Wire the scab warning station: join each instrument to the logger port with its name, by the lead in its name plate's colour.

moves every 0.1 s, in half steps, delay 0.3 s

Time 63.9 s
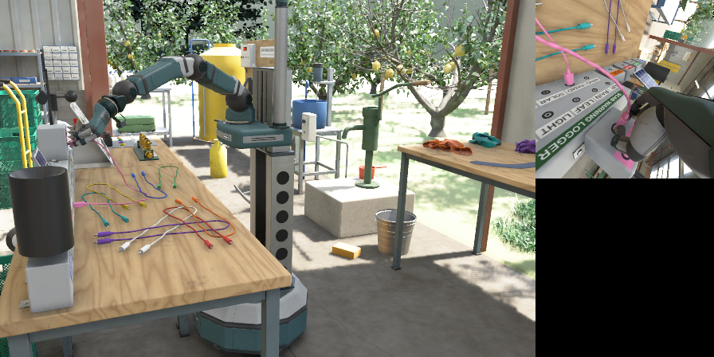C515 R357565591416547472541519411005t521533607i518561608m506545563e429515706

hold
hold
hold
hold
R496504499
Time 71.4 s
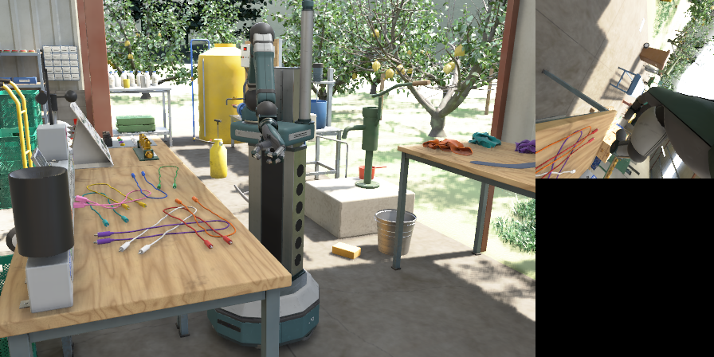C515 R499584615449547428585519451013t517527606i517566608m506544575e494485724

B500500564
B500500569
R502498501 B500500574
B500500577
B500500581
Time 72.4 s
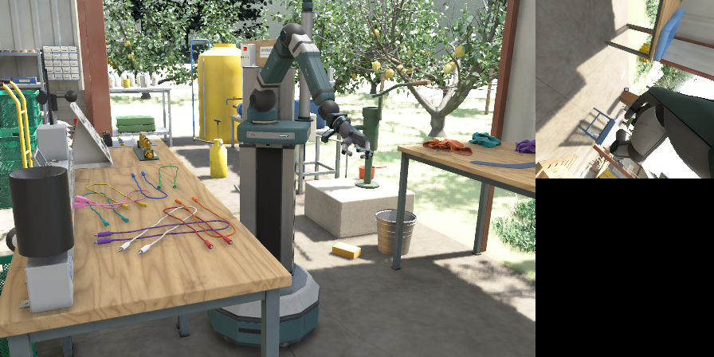C515 R579584636487547413598519496013t517527606i517566608m506544575e525485731

B500500590
B500500590
B500500589
B500500587
B500500586
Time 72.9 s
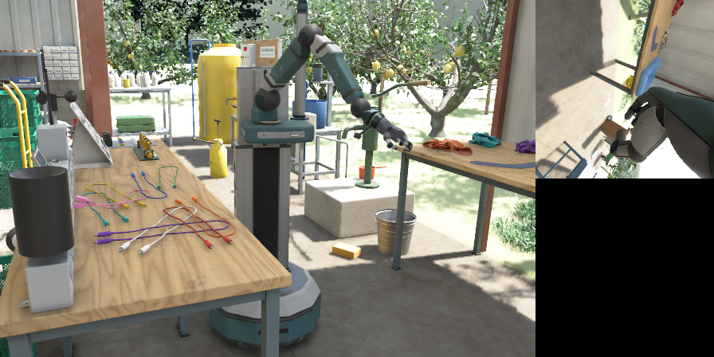C515 R624584670515547413594519527013t517527606i517566608m506544575e543485743

B500500582
B500500578
B500500575
B500500570
R498498499 B500500566
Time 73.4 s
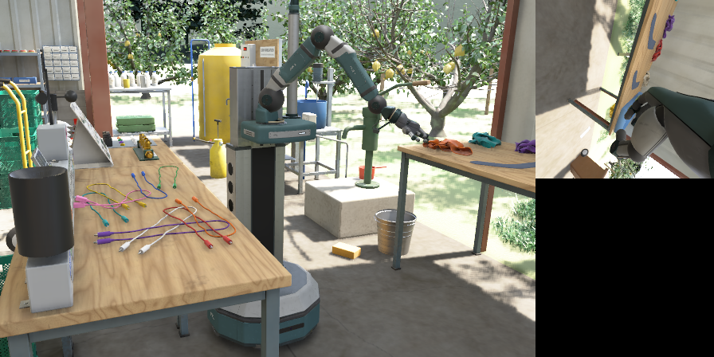C515 R655584715541547422582519554013t517527606i517566608m506544575e555485760

B500500560
B500500554
B500500549
R500500500 B500500543
B500500535
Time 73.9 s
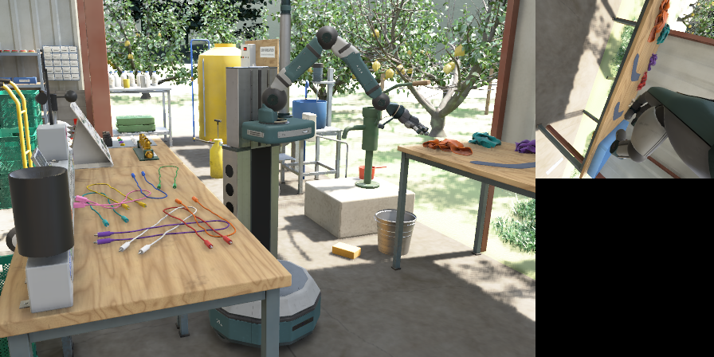C515 R669584756558547434567519572013t517527606i517566608m506544575e561485775

B500500528
R501500498 B500500522
B500500515
R499500497
B502500501
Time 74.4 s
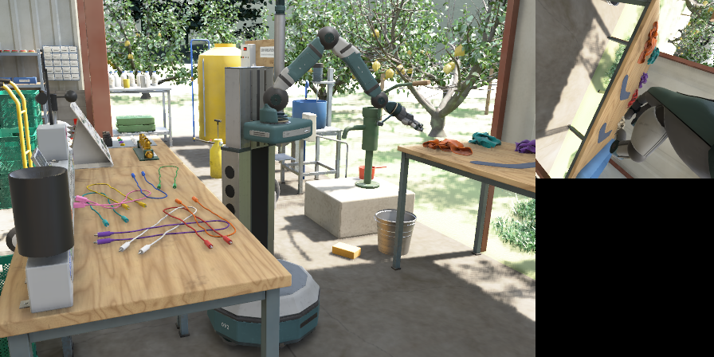C515 R672584781567547443556519581013t517527606i517566608m506544575e563485785

B505500496
B510500493
B516500488
B521499485
B526499482
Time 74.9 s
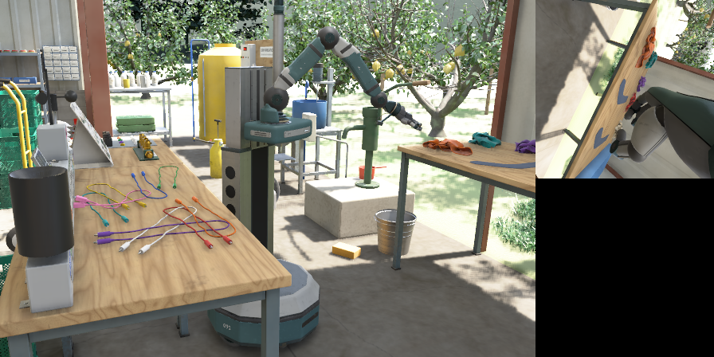C515 R673584784569547444554519582013t517527606i517566608m506544575e564485786

B531499480
B536499478
R502502497 B540499473
B544499470
R499500497 B549498467
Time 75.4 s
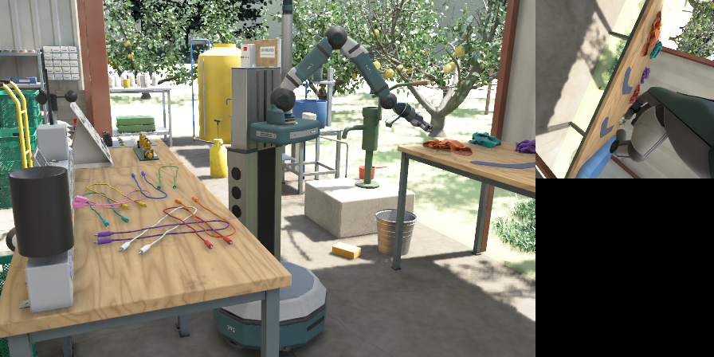C515 R681583768565547441558519579013t517527606i517566608m506544575e572485775

B553498464
B557498462
B560498460
B564497457
B567497454
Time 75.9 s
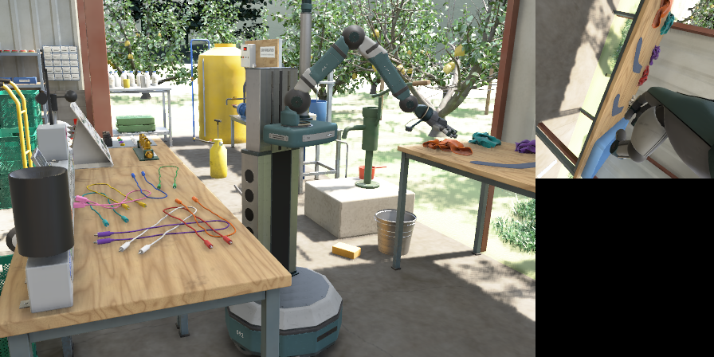C515 R695584732558547433567519572013t517527606i517566608m506544575e588485751

B569497454
B572497452
B574496450
B576496448
B577496448
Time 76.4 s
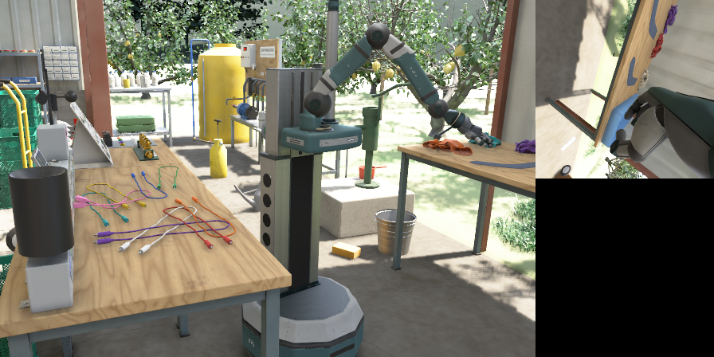C515 R708584680547547425577519561013t517527606i517566608m506544575e605485716

B578496449
R498498499 B579496447
B580496447
B580495446
B580495446
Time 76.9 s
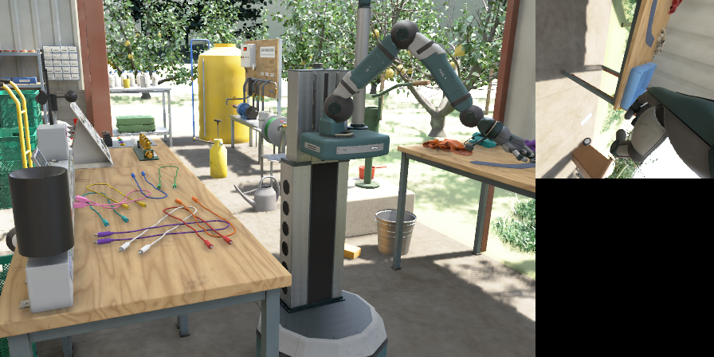C515 R712584617533547418587519546013t517527606i517566608m506544575e618485671

B579496448
B579496450
B577496448
B575496448
B574496451
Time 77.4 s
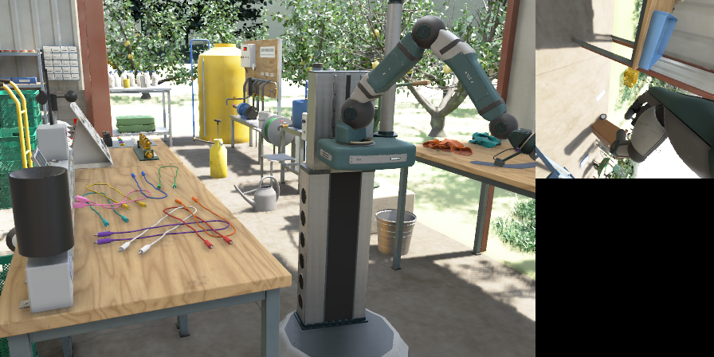C515 R704584550516547413594519528013t517527606i517566608m506544575e622485622

B571496453
B569496455
B566497457
B563497461
R499500502 B560497463
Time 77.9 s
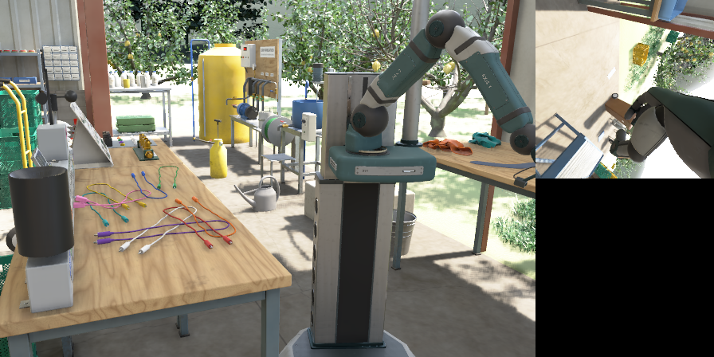C515 R685584490500547412598519510013t517527606i517566608m506544575e618485576

B557498464
B553498468
B549498470
R501498503 B545499473
B540499477
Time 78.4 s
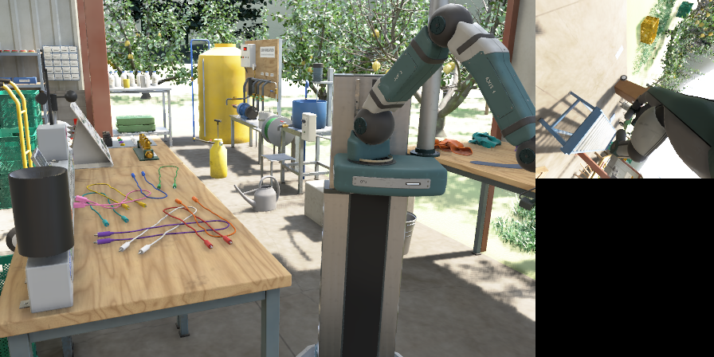C515 R660584444486547413598519495013t517527606i517566608m506544575e607485539

B535499479
B530499482
R502498501 B526500487
R502498501 B521500490
B516500491
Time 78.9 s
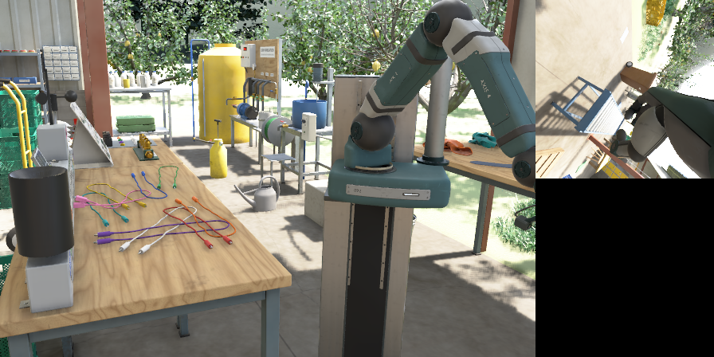C515 R640584414477547415597519484013t517527606i517566608m506544575e597485514

B510500493
B505500496
hold
hold
hold
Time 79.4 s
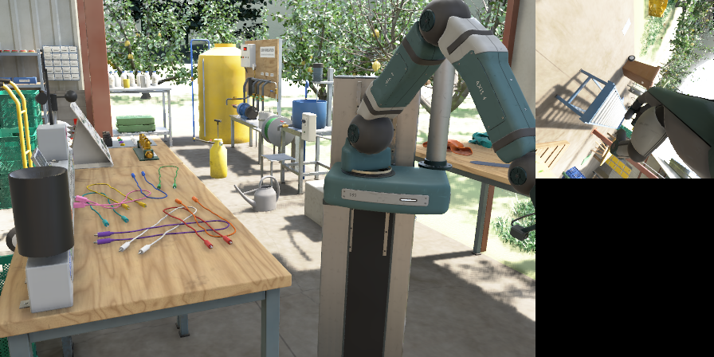C515 R631584402474547416596519481013t517527606i517566608m506544575e592485504

hold
hold
hold
hold
hold
